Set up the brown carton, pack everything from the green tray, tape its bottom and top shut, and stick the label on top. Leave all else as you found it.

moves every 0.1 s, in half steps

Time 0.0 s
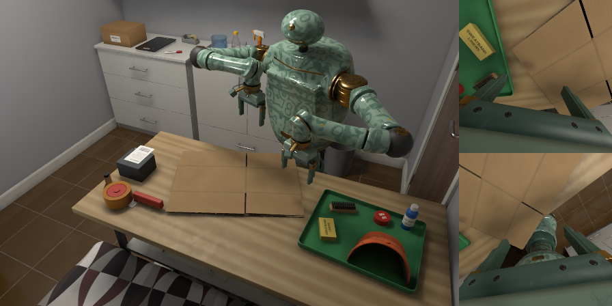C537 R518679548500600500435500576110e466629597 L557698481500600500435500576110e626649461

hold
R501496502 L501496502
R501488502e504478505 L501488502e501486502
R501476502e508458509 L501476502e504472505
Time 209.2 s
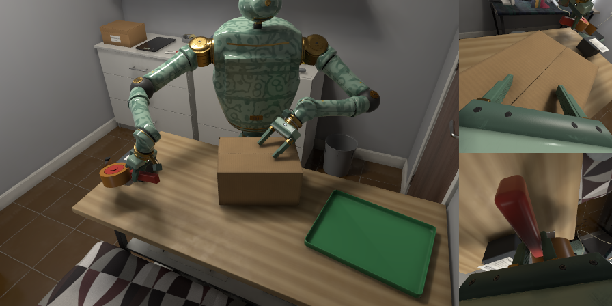C537 R408701488467594507449488415022e410643551 L532687504431559459450501586088e637662552

R502386512455536467500
R497398500454536466500
R493410488454536466500
R485424476452538464500
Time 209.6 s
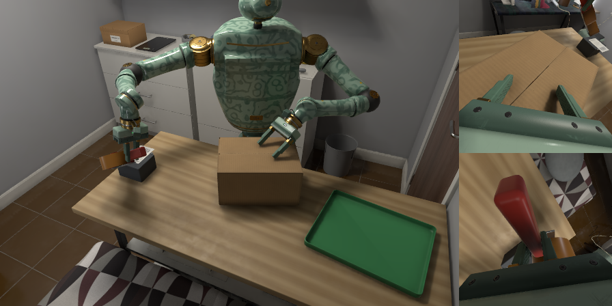C537 R407681487490597478424479438022e397635567 L532687504431559459450501586088e637662552

R479432468452538464500
R475432464451540463500
R474432465452538464500
R474430465451538465500
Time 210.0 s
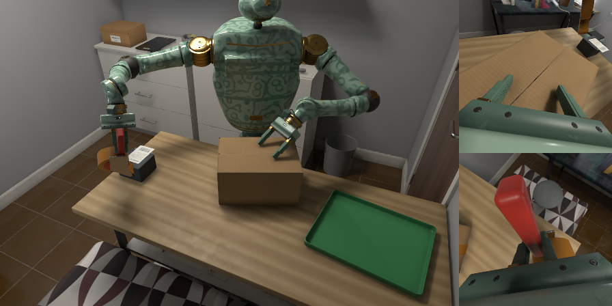C537 R402667479506583445406486469022e392632579 L532687504431559459450501586088e637662552

R472432466451538465500
R472432466454538466500
R473436470458534468500
R479452478468526477500
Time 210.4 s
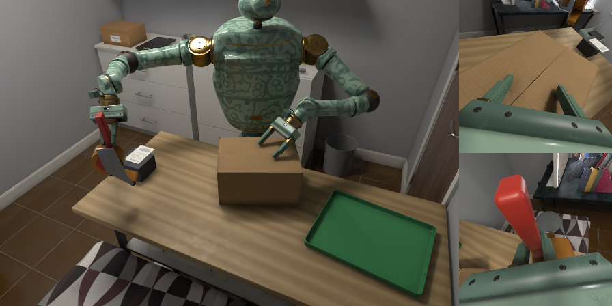C537 R396654473506558419400505497022e390629588 L532687504431559459450501586088e637662552

R487470487480516485500
R495484494489508493500
hold
hold
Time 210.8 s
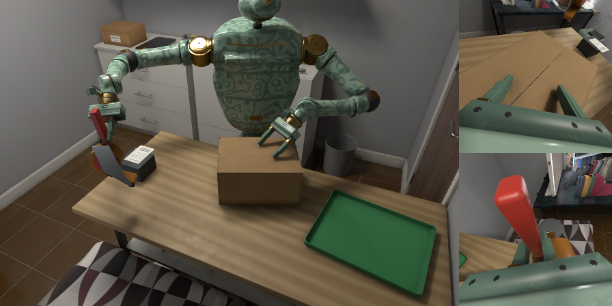C537 R395652471503553415400509502022e389629590 L532687504431559459450501586088e637662552

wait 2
L499512498
L496512498 B499502500
L494512499 B498503500
R501496502 L496512498 B498504500
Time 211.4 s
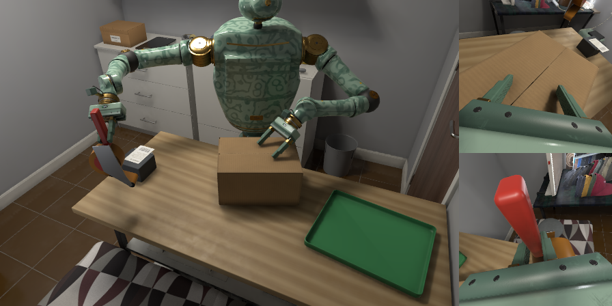C537 R396652472504553415400509501022e390629590 L532687504431559459450501586088e637662552

L493512495 B498504500
L489512493 B497505500
L488512495 B497506500
L488512495 B496507500
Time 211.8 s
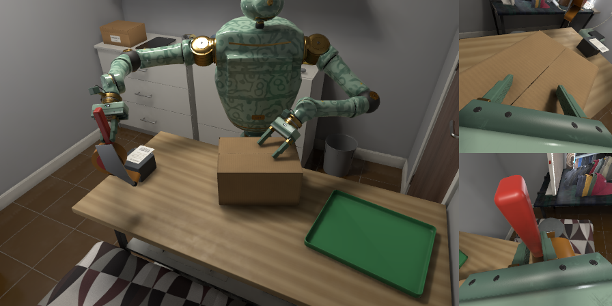C537 R398652473504553415400509501022e392628591 L532687504431559459450501586088e637662552

L485512491 B496508500
L482512491 B495508500
L482512491 B495509500
L481512490 B495510500
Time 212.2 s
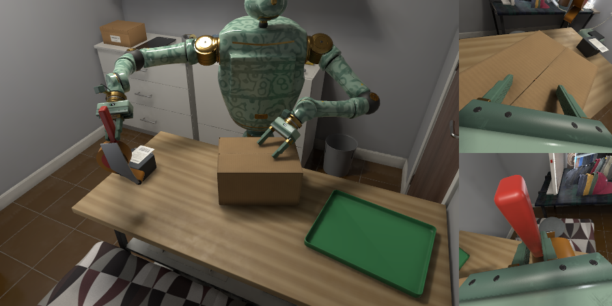C537 R401652475503553415400509502022e396628593 L532687504431559459450501586088e637663551

L480512488 B495511500
L477512488 B494511500
L475512489 B493511500
L475512489 B493512499
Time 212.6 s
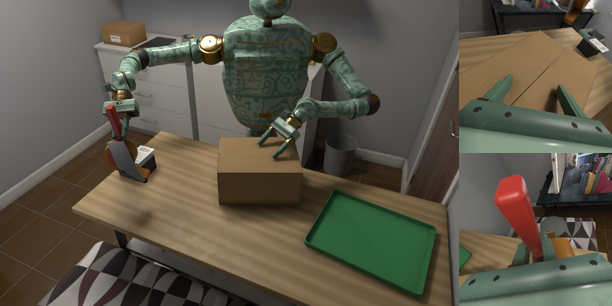C537 R406652477503553415400509502022e400628596 L532687504430559459450501586088e637664551

L474512488 B493513499
L476512486 B493514500
L474512485 B493514500
L471512487 B492514500
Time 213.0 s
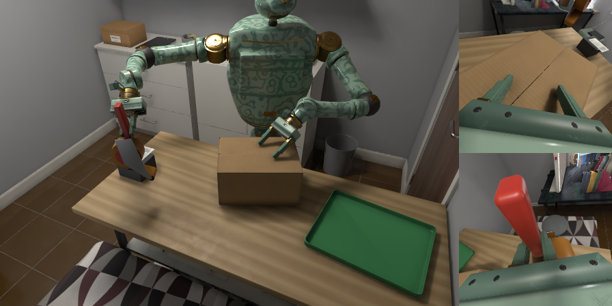C537 R412652480503553415400509502022e406628599 L532687504430559459450500586088e637665550

L470512486 B492514500
L470512486 B492514500
L470512483 B492515500
L470512483 B492515500
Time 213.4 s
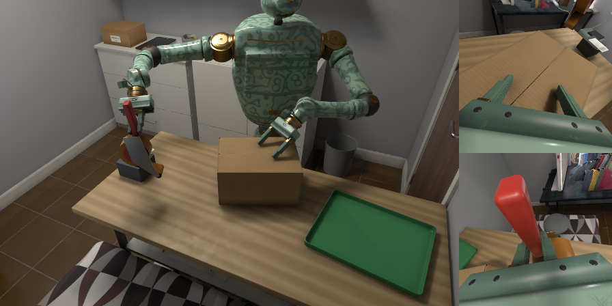C537 R418652484503553415400509502022e413628602 L532688504430559459450500586088e637665551

L470512486 B492515500
L469512484 B492515500
L469510484 B491516499
L469510484 B491516499
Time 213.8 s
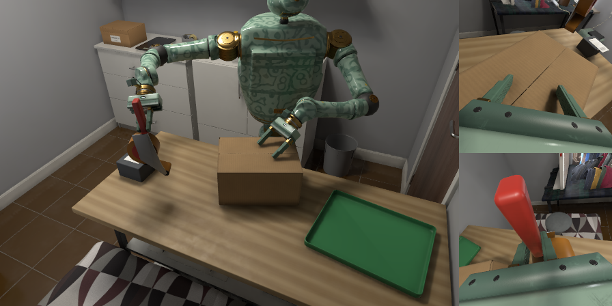C537 R425652487503553415400509502022e419628606 L532688504430559459450500586088e637665551

L470510486 B492515500
L470510486 B492515500
L469510484 B492515500
L472510485500500497500 B492515500
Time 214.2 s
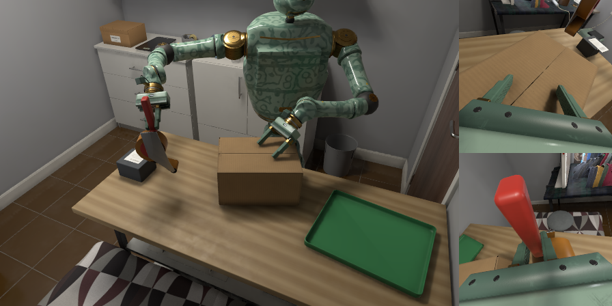C537 R431652491503553415400509502022e426628609 L532688504430559460450500586088e636664553

L472510485 B492514500
L472510485 B492514500
L472510485 B493514500
L473510486 B493514500
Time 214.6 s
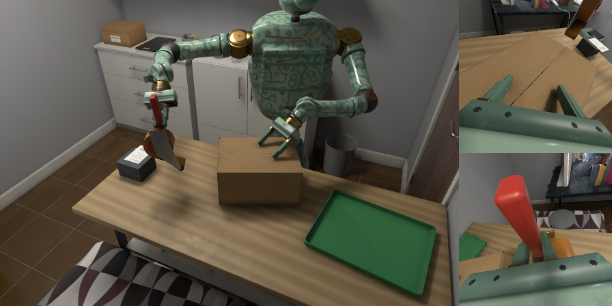C537 R437652494503553415400509502022e432628612 L532688504430559460450500587088e636663554

L476510486 B493513500
L477510488 B493512500
L475510489 B493512499
L477510488 B494511499
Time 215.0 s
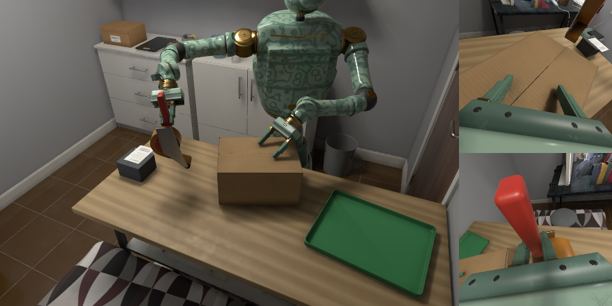C537 R443652497503553415400509502022e438628615 L532688504430559460450500587088e635662556

L480510488 B495510500
L481510490 B495510500
L481510490 B495509500
L484510493 B495508500
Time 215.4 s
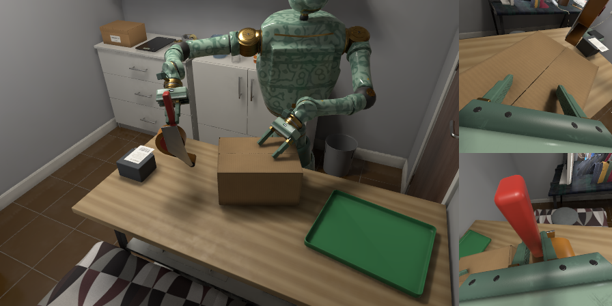C537 R447652499503553415400509502022e442628618 L532688504430559460450500587088e635661558

R500498500 L485510491 B496508500
L486510493 B496507500
L489510493 B497506500
L491510495 B497505500
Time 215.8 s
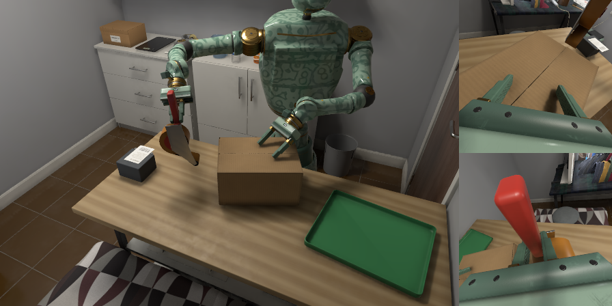C537 R450652501503553415400509502022e445629619 L532688504430559460450500587088e634660559

L491510495 B497505500
L493510495 B498504500
L496510498 B499503500
L497510497
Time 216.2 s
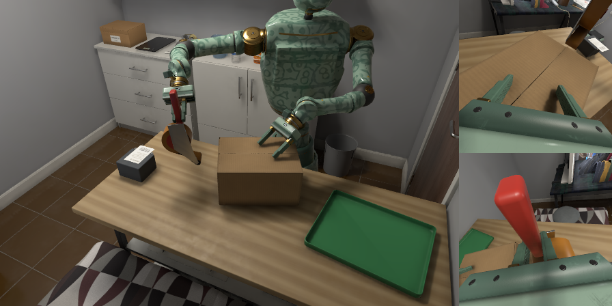C537 R452652501503553415400509502022e447629620 L532688504430559460450500587088e634659560

hold
hold
hold
hold
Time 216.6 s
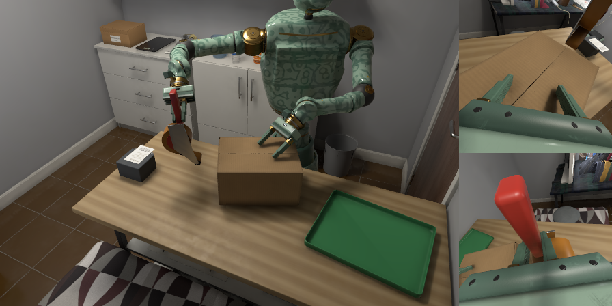C537 R452652501503553415400509502022e447629620 L532688504430559460450500587088e634659560

R518508500 L500502500500500500500
R540520501 L500504500
R561524502 L500508500
R571520501 L501510502
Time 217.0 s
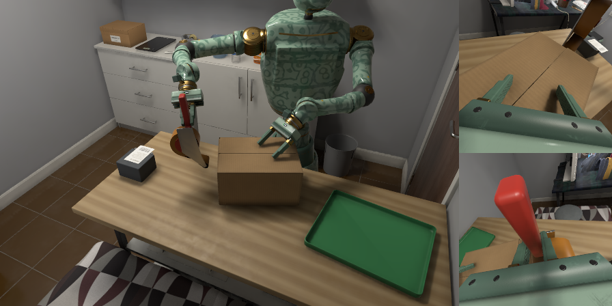C537 R461656501503553415400509502022e447629619 L532688503429558460450500587088e634659560

R560510500 L501510502
R540504501
R527498501
R521498501
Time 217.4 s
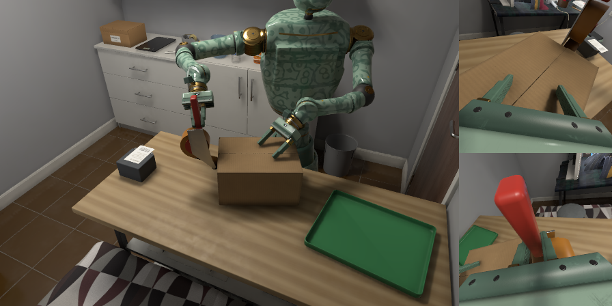C537 R469657501502553415400507502022e447631617 L532688504429558460450500587088e634660560

R517498499
R513498500
hold
hold
R506498501501500492500
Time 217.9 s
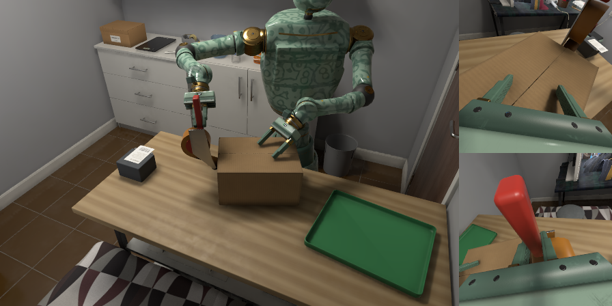C537 R470657501501553415400505502022e448632617 L532688504429558460450500587088e634660560

hold
hold
R508494501 L501512502
R510492500 L501516502
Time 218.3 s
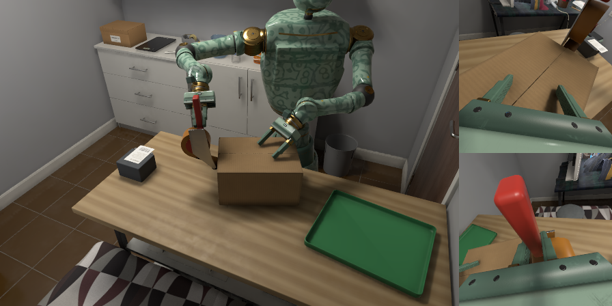C537 R470657501501553415400505502022e448631617 L532688504429558460450500587088e634660560

R510484500
R510478500
R508472501
R507466499
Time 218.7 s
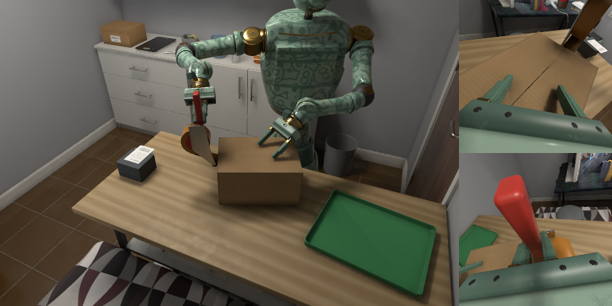C537 R470653502500553415400505502022e448631616 L532688504429557459450500587088e634660560

R507462499 L503516500
R507460499
R509458498
R509458498
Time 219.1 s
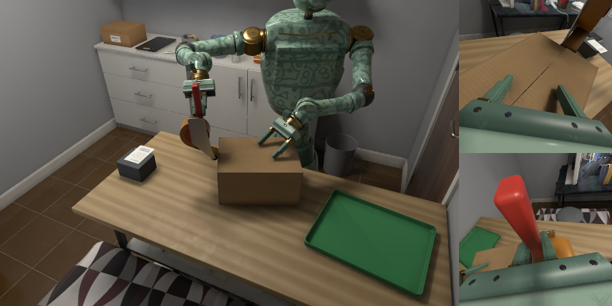C537 R470645501501553415400505502022e448630615 L532688504429557459450500587088e634660561

R510462500
R510470500
R516478497498500501500
R524488498498500504500
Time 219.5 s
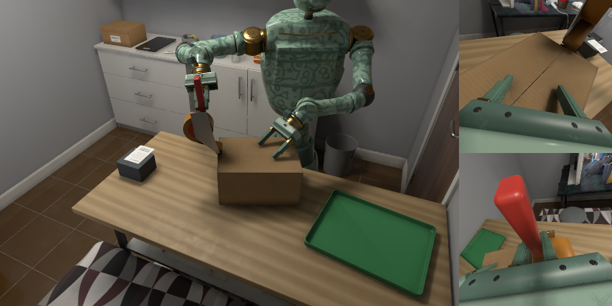C537 R474639501502553415400508502022e448630613 L532688504429557459450500587088e634660561

R526498500499500506500
R521506501
R517510499500500503500
R514512499
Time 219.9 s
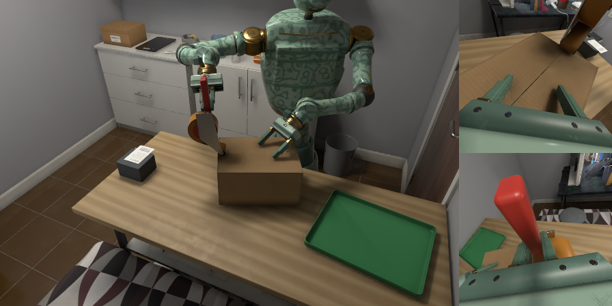C537 R478641501501552415400505502022e449631612 L532688504429557459450500587088e634660561

R514510499501500504500
R514508499
R510508500
hold
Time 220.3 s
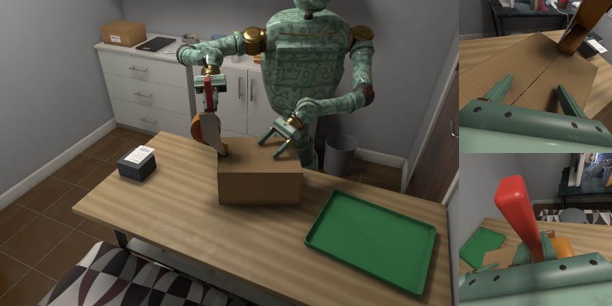C537 R480641501500552415400504503022e449631610 L532688504429557459450500587088e634660561

hold
hold
L500508497
L502498499502500496493
L506484511498498501500
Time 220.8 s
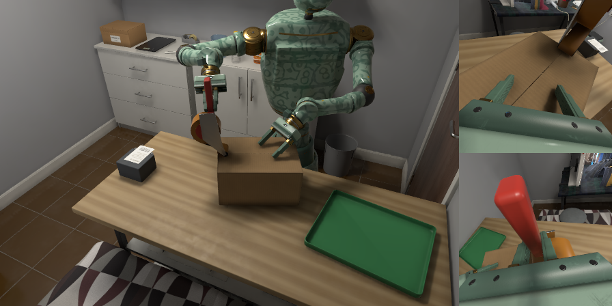C537 R480641501500552415400505503022e449631610 L532688504429558460450500587081e634660560

L513472525492496512474
L529478551483492527500
L543490574476490540475
L547498578473490543500
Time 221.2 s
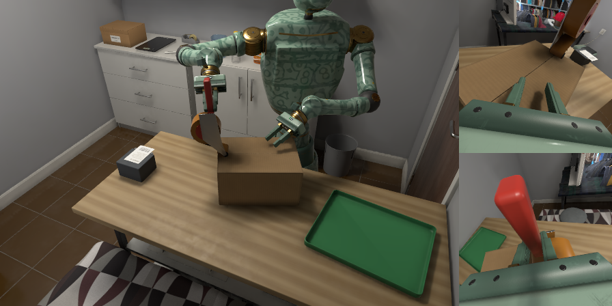C537 R480641501500552415400505503022e449631610 L538684513423540450445501584030e646673568

L543502568477490538500
L531512550483492527500
L518520532488496517500
L507526512495498509500
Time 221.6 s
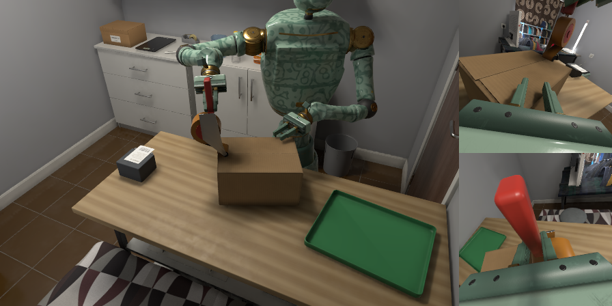C537 R480641501500552415400505503022e449631610 L545687524421518442441501581030e653690587

L503528503
L500520500
L500520500502500499500
hold
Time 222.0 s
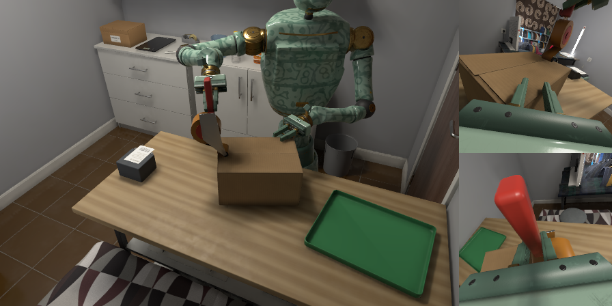C537 R480641501500552414400505503022e449631610 L546688525420513441441500580030e652692590

hold
R502508499
R514506499
R532506497504498505500
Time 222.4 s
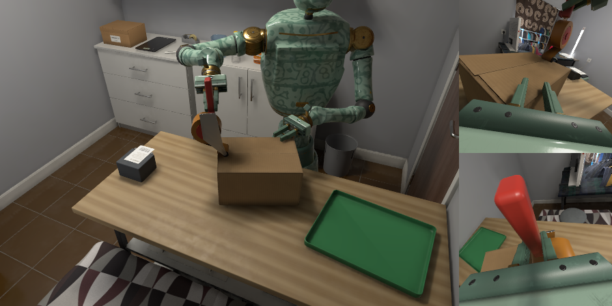C537 R481641501500552415400504503022e449631610 L546688525420512441441500580030e652692590

R546506496
R551506496501500504500
R560506497501500504500
R566506498
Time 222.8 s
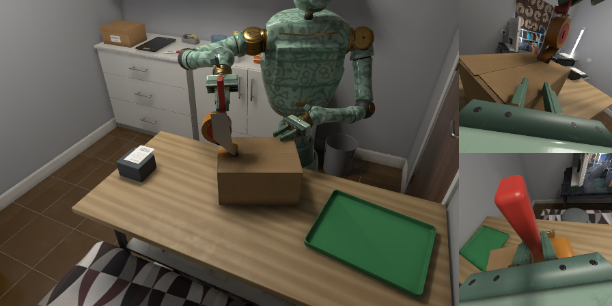C537 R492641501499552415400502503022e452634603 L546688525420512441441500580030e652692590

R573506497502500506500
R580506496503500510500
R590506496503498513500
R600506495504498517500
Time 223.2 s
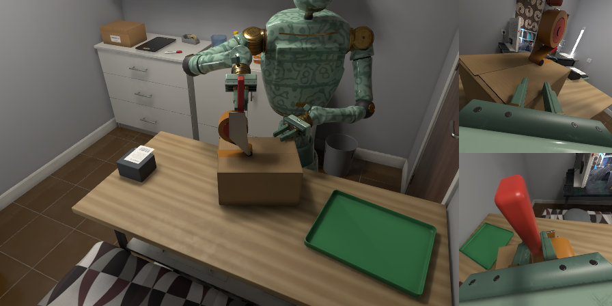C537 R509640501496552415400496503022e459637591 L546688525420512441441500580030e652692590

R604508494504500520500
R607508495502500519500
R606510496504498517500
R604510497504498517500
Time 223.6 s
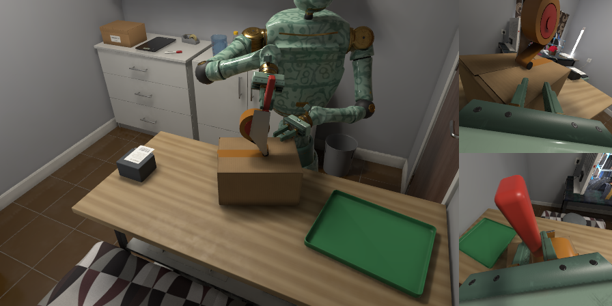C537 R531640500488551415402482503022e475637573 L546688525420512441441500580030e652692590

R603512496504498517500
R600512495503500516500
R596510496504500515500
R591510497506498513500
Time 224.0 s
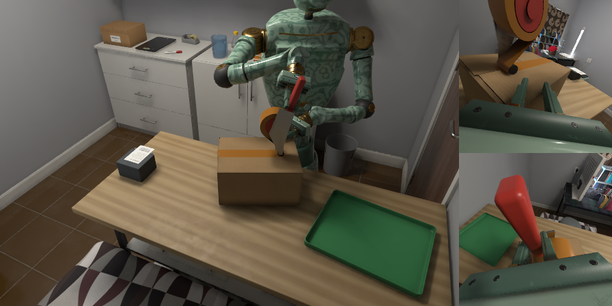C537 R551640500480549415405468503022e495636561 L546688525420512441441500580030e652692590

R581508498505498512500
R574508499502498512500
R566508498500500510500
R553506498501500507500
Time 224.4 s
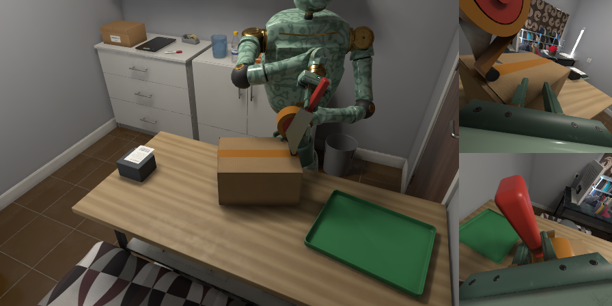C537 R567641499476548415409459503022e512634556 L546688525420512441441500580030e652692590

R530504499
R510504500
hold
hold
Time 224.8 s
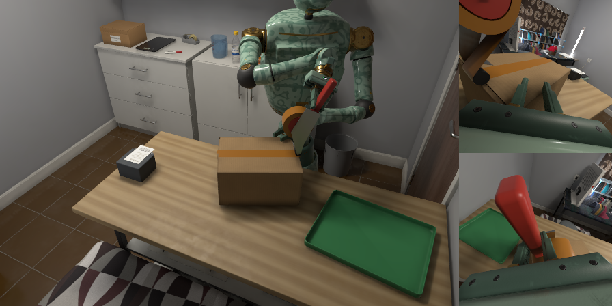C537 R571641499475547415409458503022e516634555 L546688525420512441441500580030e652692590

R509504498503500503500
R522506498504500507500
R537508498501500514500
R547510497499500521500
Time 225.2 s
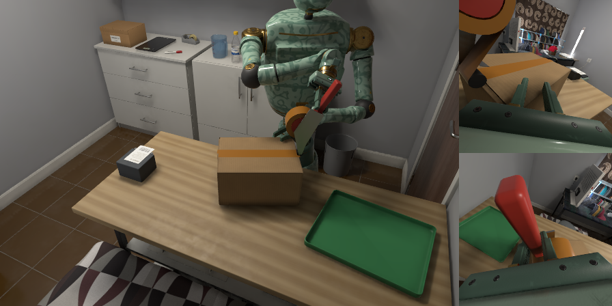C537 R576642499473547416412453502022e521634555 L546688525420512441441500580030e652692590

R556514498499500527500 L502522499
R560524500500500528500
R558532498500498528500
R551538499500498528500
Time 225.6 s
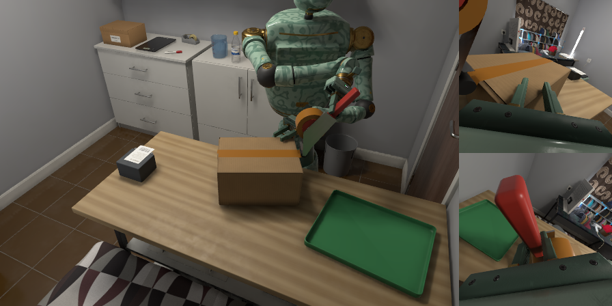C537 R588647498464540416423436502022e537634556 L546688525420512441441500580030e652692590

R536538499502500524500 L499524498
R523534499501500520500
R503520500500500513500
R487508500e490498498
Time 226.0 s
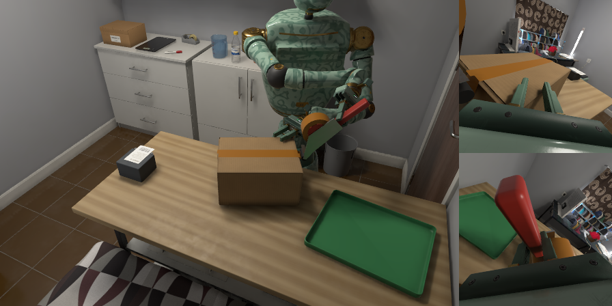C537 R594654499459535416432426502022e545636558 L546688525420512441441500581030e652692591

R480502498
R483500498 L502526499
R489500499501500504500
hold
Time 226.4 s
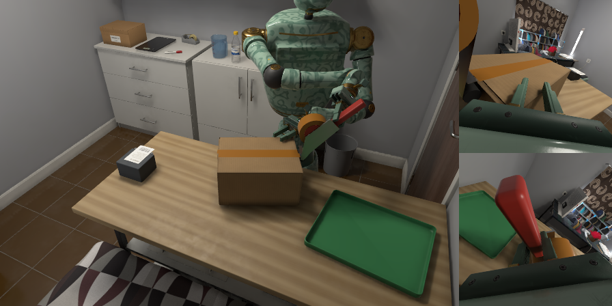C537 R591655499460536416431427502022e542635557 L546688525420512441441500581030e652692591

hold
R495506497
R496514498
R496520498
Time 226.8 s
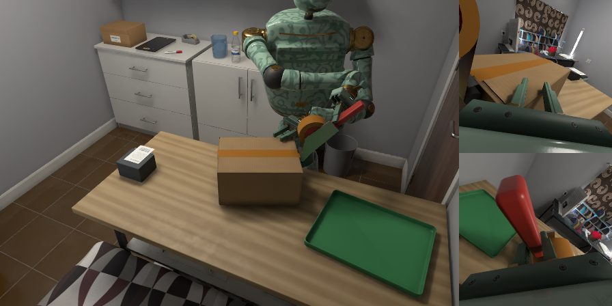C537 R591657499460536416431427501022e542636557 L546688525420511441441500581030e652692591

R496522498
R493524498
R494526499
R495526497
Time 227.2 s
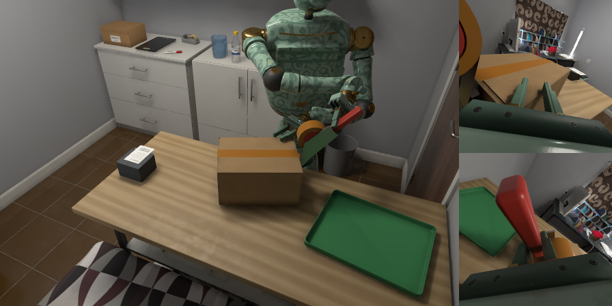C537 R591662499460537416431427501022e542639558 L546688525420511441441500581030e652692591

R496524498
R496520498
R496516498
R495510497
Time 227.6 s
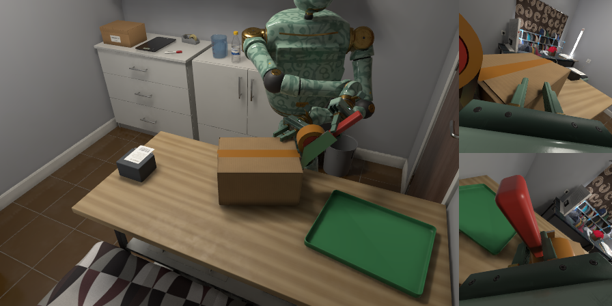C537 R591667499460536416431427501022e542641558 L546688525420511441441500581030e652692591

hold
hold
hold
R489492499500500500500
R482486500499500496500
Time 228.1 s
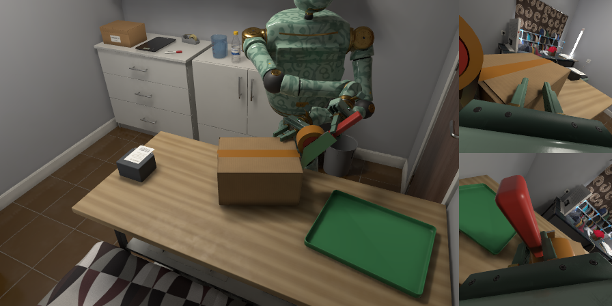C537 R590666499460537416430428501022e541641558 L546688525420511441441500581030e652692591

R476482499500502490500e470490491
R475482498500502487500
R472482497500502487500
R473482499500500487500
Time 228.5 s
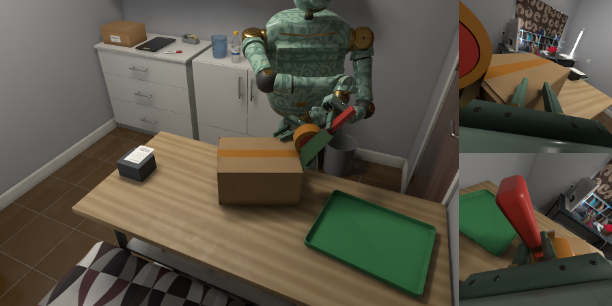C537 R586663499465542416422438501022e534640556 L546688525420511441441500581030e652692591

R472486497500500490500
R476490496499502493500
R482496497
R489500496501502504500
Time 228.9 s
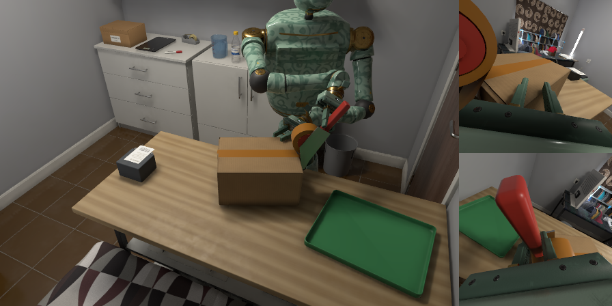C537 R583660499470544415416446501022e528639556 L546688525420511441441500581030e652692591

R491502495
hold
hold
R496498495501502504500
R502488496501502502500
